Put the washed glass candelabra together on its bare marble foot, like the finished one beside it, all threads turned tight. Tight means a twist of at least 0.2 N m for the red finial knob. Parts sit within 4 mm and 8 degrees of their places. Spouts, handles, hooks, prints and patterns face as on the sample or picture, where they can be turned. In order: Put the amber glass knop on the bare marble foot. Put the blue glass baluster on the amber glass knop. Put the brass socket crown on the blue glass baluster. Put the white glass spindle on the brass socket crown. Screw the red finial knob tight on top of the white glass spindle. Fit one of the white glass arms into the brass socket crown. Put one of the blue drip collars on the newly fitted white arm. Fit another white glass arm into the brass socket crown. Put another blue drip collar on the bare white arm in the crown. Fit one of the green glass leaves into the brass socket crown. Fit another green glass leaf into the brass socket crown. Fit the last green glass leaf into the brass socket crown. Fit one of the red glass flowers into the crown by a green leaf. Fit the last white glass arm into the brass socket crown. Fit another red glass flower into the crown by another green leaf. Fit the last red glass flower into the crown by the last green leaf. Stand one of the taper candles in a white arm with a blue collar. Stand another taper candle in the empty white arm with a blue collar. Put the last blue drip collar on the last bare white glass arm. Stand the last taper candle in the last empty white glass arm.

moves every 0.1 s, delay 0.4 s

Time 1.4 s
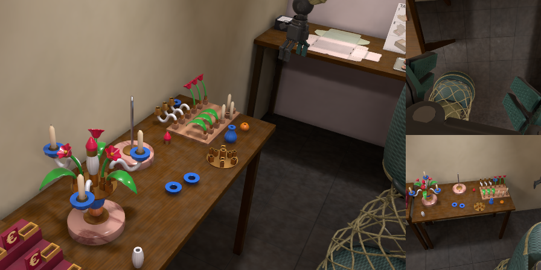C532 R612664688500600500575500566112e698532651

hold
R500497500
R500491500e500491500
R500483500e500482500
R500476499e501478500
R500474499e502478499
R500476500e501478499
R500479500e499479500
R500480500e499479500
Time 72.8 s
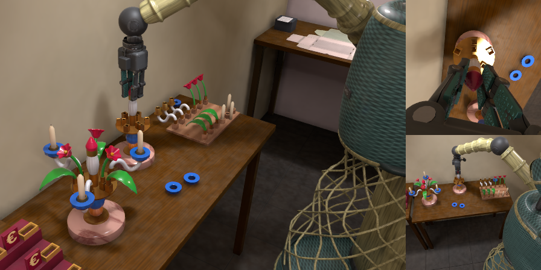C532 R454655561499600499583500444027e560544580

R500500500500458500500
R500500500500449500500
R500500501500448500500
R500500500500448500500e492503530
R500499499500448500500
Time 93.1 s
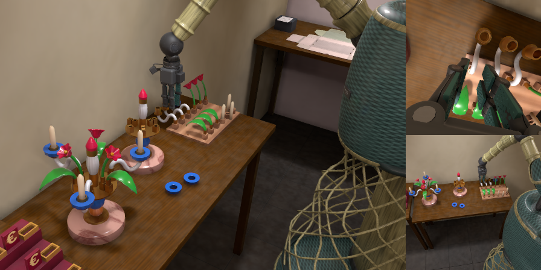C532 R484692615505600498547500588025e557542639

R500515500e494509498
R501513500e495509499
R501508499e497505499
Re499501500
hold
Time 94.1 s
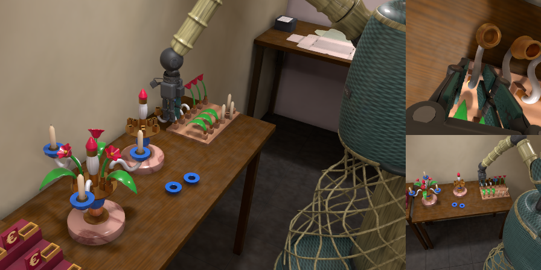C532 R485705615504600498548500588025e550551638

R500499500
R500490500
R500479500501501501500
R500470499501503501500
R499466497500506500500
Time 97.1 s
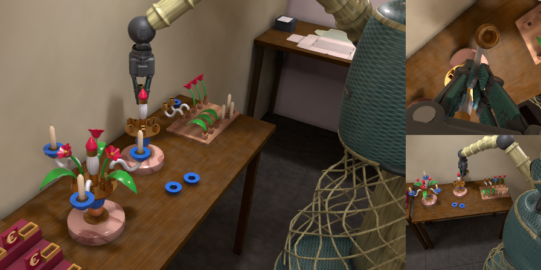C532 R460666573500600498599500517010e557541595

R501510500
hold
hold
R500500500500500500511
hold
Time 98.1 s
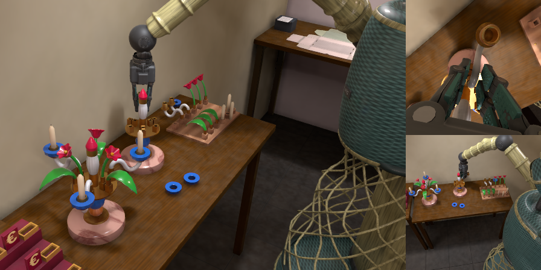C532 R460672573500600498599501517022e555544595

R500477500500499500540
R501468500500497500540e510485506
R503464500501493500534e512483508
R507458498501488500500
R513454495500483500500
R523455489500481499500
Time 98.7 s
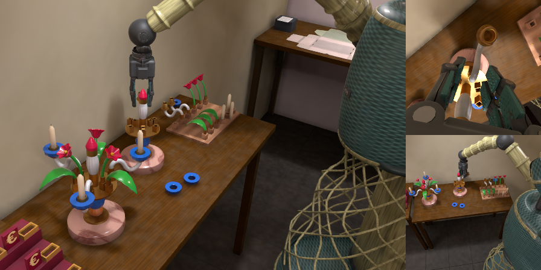C532 R460666573500600498598501518050e557542595

R530462482500481499500
R535476475500481500500
R538488470500481500500
R539501467501481499500e516485496
R536512466501481499500
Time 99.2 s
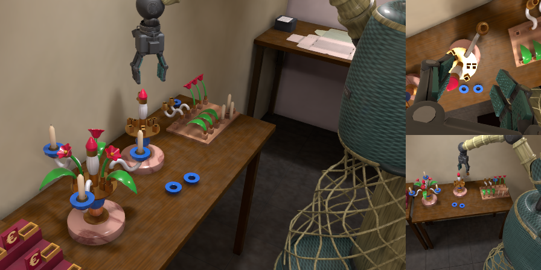C532 R468643570500600499590501544072e567528600

R532523466500481499500
R529530468500481499500
R525536471500481500500
R522539474499481500500
R518543478500481500500
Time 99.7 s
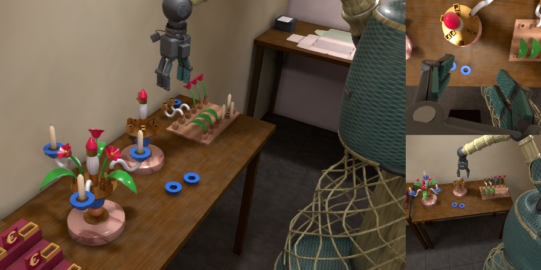C532 R488641554500600500568500574072e578518598

R515546481500482500500
R512548484500482500500e478525494
R510549486500481500500
R509551489499481500500
R507551492499481500500
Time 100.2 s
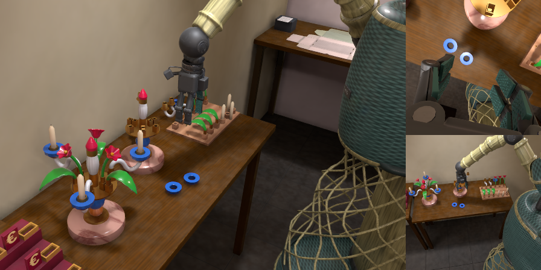C532 R501663540500600500537500593072e574523591

R505551494500481501500
R503549496500482501500
R502541497500485501500
R501531499500489501500e486523499
R500516500500494501500e492513502
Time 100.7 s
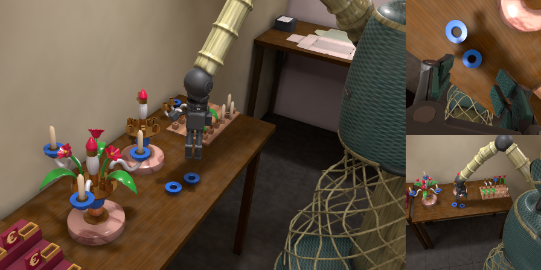C532 R506691533501600500501500600072e561539587

Re498504501
hold
hold
R500509500499500499500
R499518501
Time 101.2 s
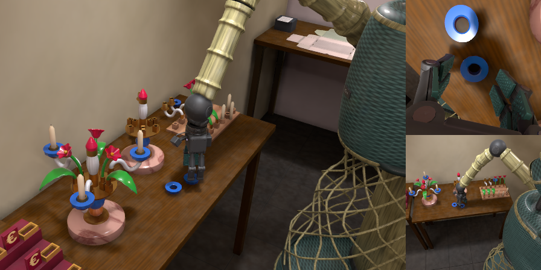C532 R506708533500600500480499598072e553552584

R499521501
R500518500
R500510500
hold
R500500500
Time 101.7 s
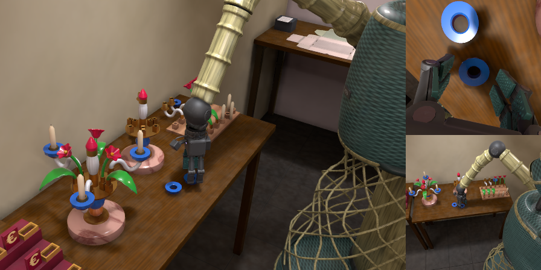C532 R506713533501600500480500598072e551556584

hold
R501500499500500500460
R500499500500500500460
R500499500500500500460
R500500500500500500460
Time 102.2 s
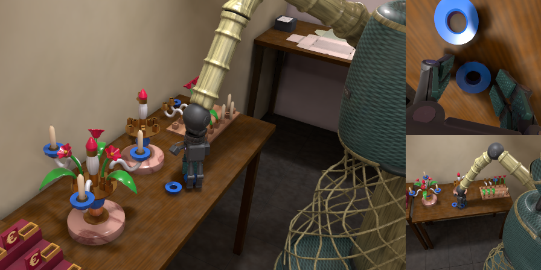C532 R506717533500600500480500598072e550559583

R500500500500500500490
R500500500500500500490
R500498500500500500490
R500489500500499500500
R499478501500498500500
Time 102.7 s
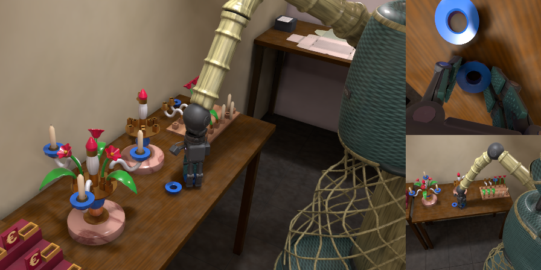C532 R506717533500600500480500598049e550559583

R496465504500493500500
R492456509500488500500
R488453515499486500500
R485453520499486500500
R483455522500486500500
R482457524500486500500e505486542
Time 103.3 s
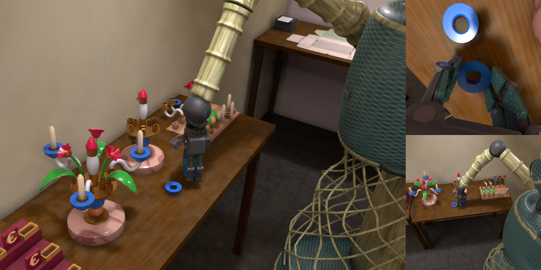C532 R505708533500600500475500597049e552553586

R481459525499486500500e505489544
R479460527499486500500e505492541
R478462527500486500500e505495538
R476463527500486501500e505498536
R474465528500486500500
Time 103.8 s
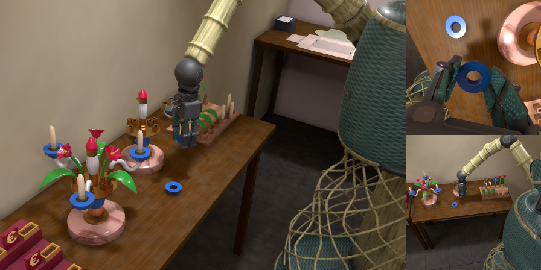C532 R497682544500600499450501587049e555541608

R472467530500486500500
R469470530499486500500
R467474529499486500500
R464480529500487501500
R462486529500487501500
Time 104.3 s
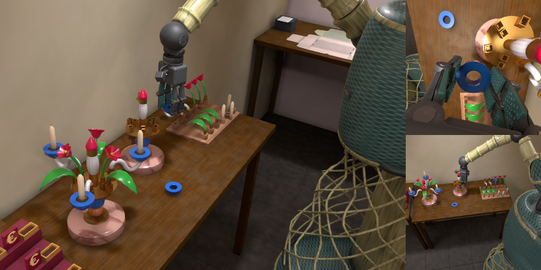C532 R484661558500600498428502570049e557539629

R465497528499487500500e488524514
R470507526500488500500e487527513
R481514521500491501500e491520510
R493516515500494501500
R499509507500497501500
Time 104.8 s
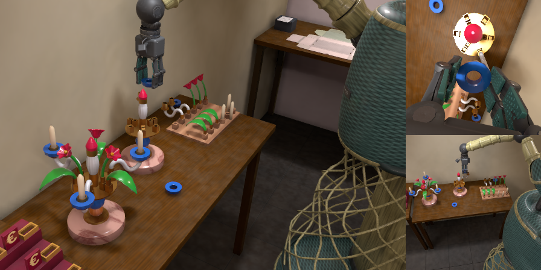C532 R464648574501600496413503548049e554546640

R501503501
hold
hold
R504506506500500501500
R508514512
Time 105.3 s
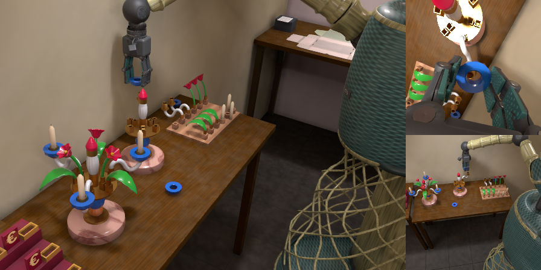C532 R455654584502600496406503535049e550556646

R508520513500500502500
R506522510
R503517503
R501511500
R501509499
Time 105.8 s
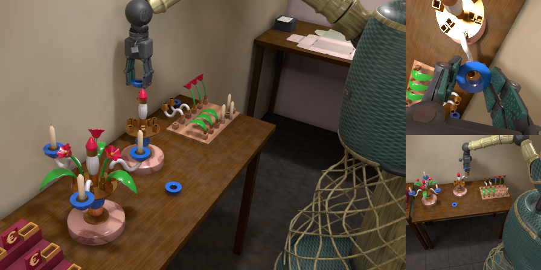C532 R457657587501600496406502534049e551555648

R501511499
R500511499
R499509499
R500505499e498504501
Re500502502
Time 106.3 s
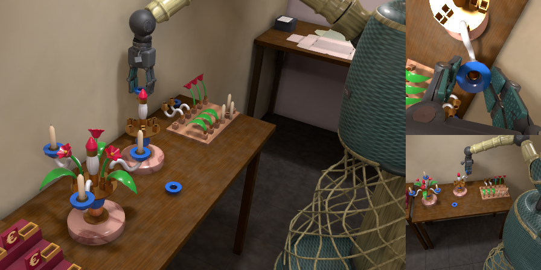C532 R458666589500600496406501534049e550558650

hold
hold
R500500500500500500514
hold
hold
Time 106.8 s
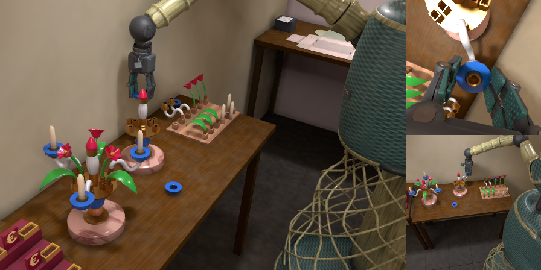C532 R458670589499600496406501534049e549560649

hold
hold
hold
R500489500
R500479501501501500500
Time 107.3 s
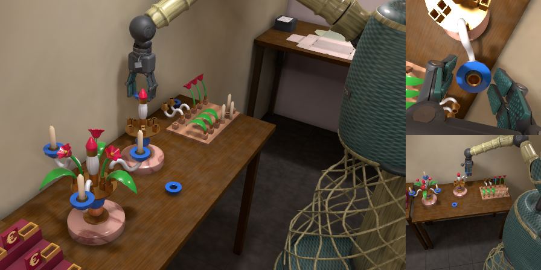C532 R458670589499600496406501534063e549560649

R501476501501505500500
R503479502500509500500
R505479505500513500500e510484503
R507476510501516500500e512481504
R511476514501518499500e514479505
R514479515501519499500e516479505
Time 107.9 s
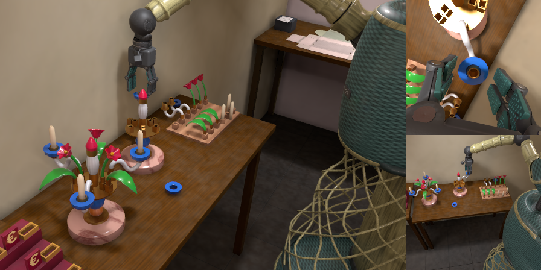C532 R458664590499600497407500538063e551556649

R515485517501518499500
R516489520501518499500
R518492520501518499500
R519496520501518499500
R519501520501518499500
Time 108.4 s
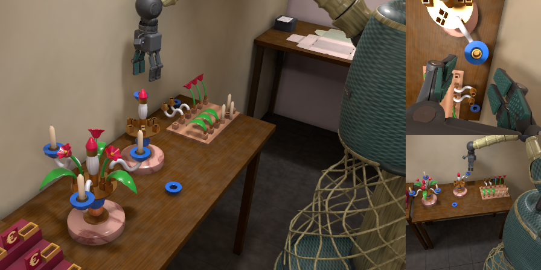C532 R463652595498600498423500564063e558545652

R519505520500518499500
R518509520500518499500e510492508
R518512519501519498500e508494506
R517514517501519498500
R516517516501518499500
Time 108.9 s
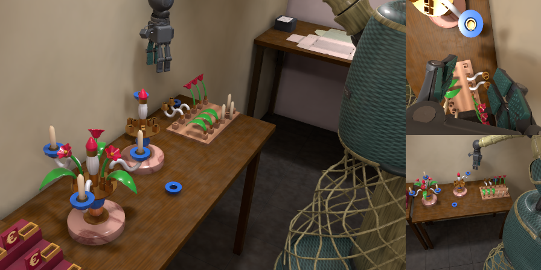C532 R472649607499600500450500586063e567535656

R514518514500518499500
R514520513500518499500
R513522513500518499500
R511523511500518499500
R510524509500518499500
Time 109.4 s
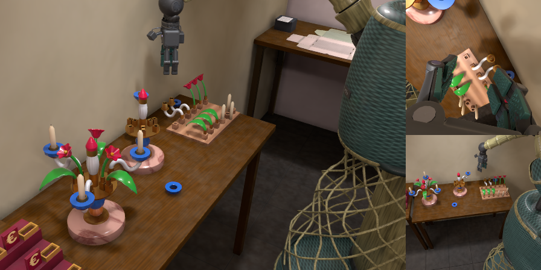C532 R481656618501600500483500599063e571531658

R509525507500518499500e492505494
R508526506500518499500e491507494
R506526504500517499500e489508492
R504522502500514499500e490508492
R502515500500511499500e492506494
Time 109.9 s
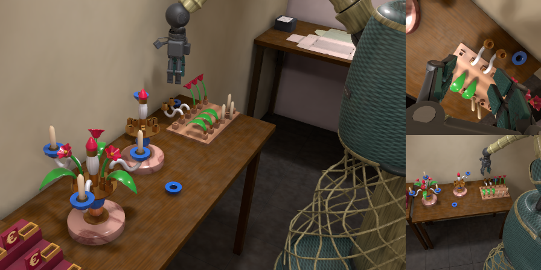C532 R488668624503600499518500598063e570531656

R502508500
R501502500
hold
hold
R500509499500500500462
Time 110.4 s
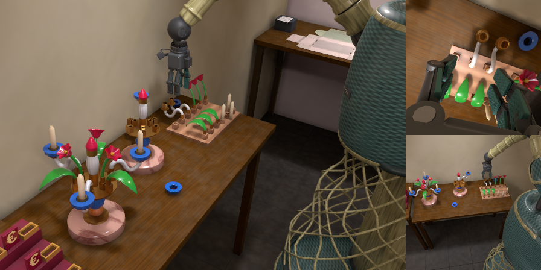C532 R490681627504600498546500589063e565535652

R500519499500501500500
R500524500
R501524500500500501500
R502524499
R502523499500501501500
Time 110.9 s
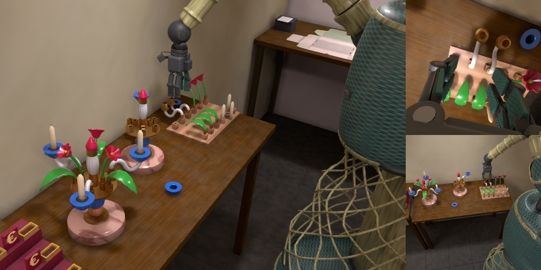C532 R491684627505600498547499588049e564536652

R501521499
R501519499500500500500
R501517499e492513502
R501515500
R501510500
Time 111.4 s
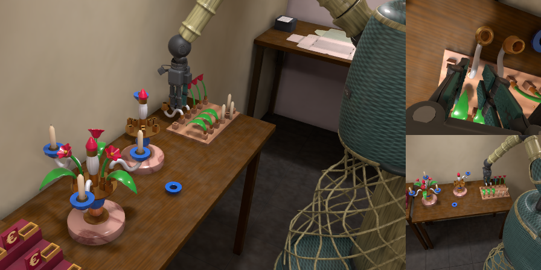C532 R491698626503600498548500588025e558543650

hold
hold
hold
R500500500500500500474
hold
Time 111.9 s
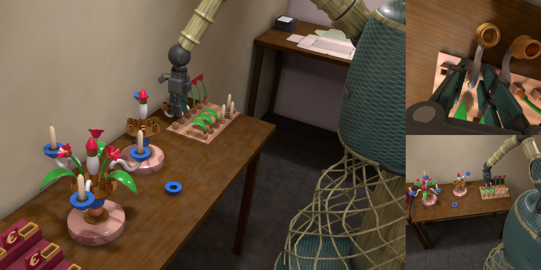C532 R491705626504600498548500588025e554549649

hold
hold
R500499500
R500490500
R499479500
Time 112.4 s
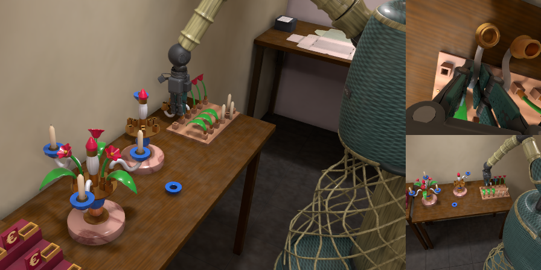C532 R491705626504600498548500588011e554549649

R499469498500499500500
R497465496500497501500
R491459491501492501500
R485455485501488500500e513484501
R481455480500486500500
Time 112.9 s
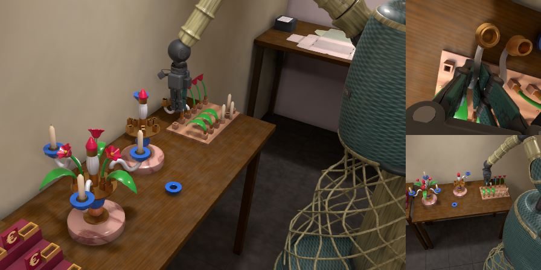C532 R491699626504600498548500588010e556546650

R477457478500485500500
R474460476500485500500
R472463473500486501500
R472466471500486501500
R471469469500485501500
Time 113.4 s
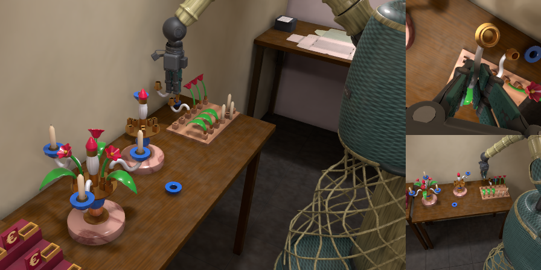C532 R484676619503600499530500596010e564537650

R470472467500485501500e489509486
R470475465500486501500
R471478462500486501500
R471480459500486501500
R474485457500486501500
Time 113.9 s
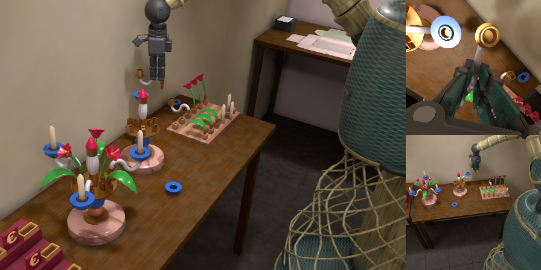C532 R469657603502600500502500600010e562536644

R476488455499485501500
R479493452499485502500e484519473
R484499450500486502500e485520471
R491507449500486501500
R497515451499486501500
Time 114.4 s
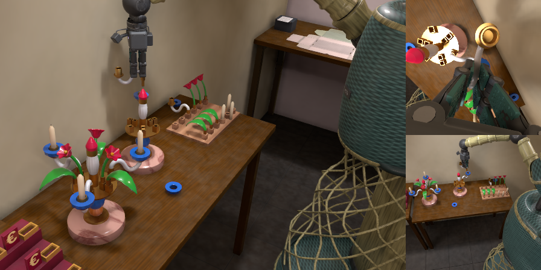C532 R454646580502600501474500597010e554543630

R502525459499486501500
R505532469499487501500
R505533482499489501500
R503527493499492501500
R502515498
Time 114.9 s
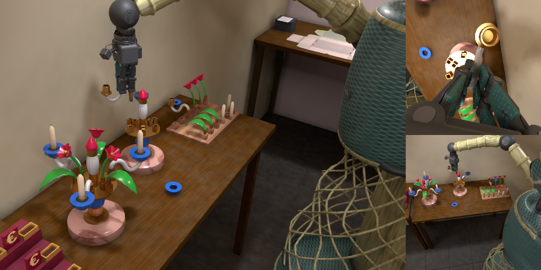C532 R449649553500600500449500586010e547554613

R501504500500499500500
hold
hold
R498505500
R496510500501499499500
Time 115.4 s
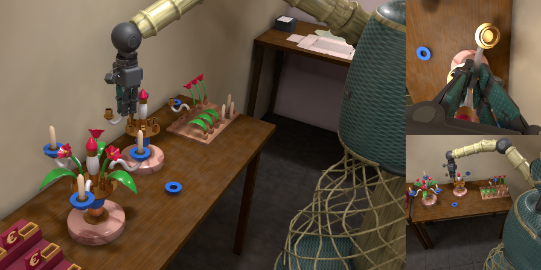C532 R451663546499600499437500577010e544561609

R497511500
R499510500
R500509500e497507503
R501510500
R500511500
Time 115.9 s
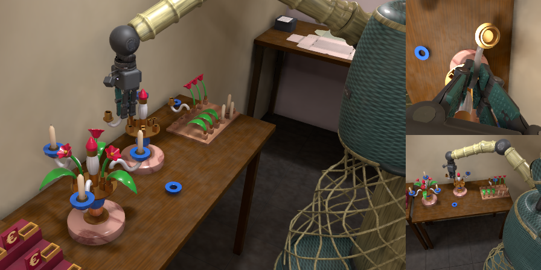C532 R450666546501600500436500577010e543563608

R500509500
R501504500
R501501500
R500500500
hold
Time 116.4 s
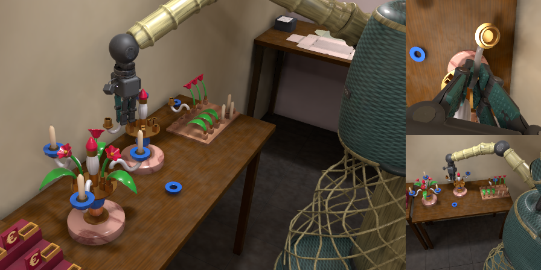C532 R450672546501600500436500577010e542567608

R500500500500500500511
hold
hold
hold
hold
